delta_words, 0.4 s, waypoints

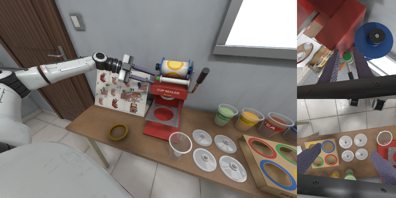R 333 86 91, 0 100 0, -83 0 56, 128. L 20 229 489, 93 36 7, 22 -71 67, 34. Base. Head 34 37. Camera 521, 0 60 80, 100 0 0

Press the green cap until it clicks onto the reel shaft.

L right 0 tipaway 0 close 34 B500500500
